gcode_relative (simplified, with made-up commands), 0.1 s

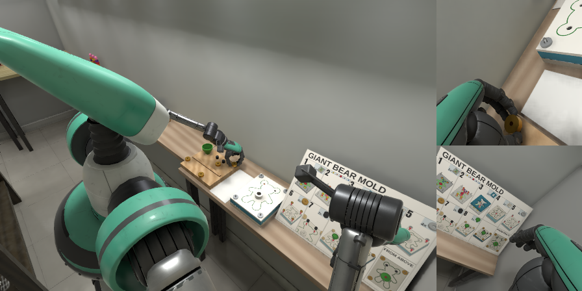R 338 -400 369, 0 0 -100, 100 0 0, 96, tips 15 -12 123, 21 106 124, 4 106 125, -13 107 122, -28 104 102. L 517 226 40, 0 0 -100, -94 34 0, 23, tips 15 -27 124, 24 -65 125, 6 -64 125, -10 -40 66, -21 -39 60. Base. Camera -12 -479 810, 42 68 -60, 83 -55 -3

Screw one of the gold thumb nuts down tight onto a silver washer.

T2 G91 G1 X0.0 Y0.0 Z0.0 A0.0 B0.0 C0.0 S7.0
T2 M100 (thumb) -0.1 -4.6 -0.9
T2 M100 (index) 0.0 1.3 0.1
T2 M100 (middle) 0.0 1.0 -0.7
T2 M100 (ring) -0.1 0.3 -2.3
T2 M100 (little) 0.2 -0.1 -2.5
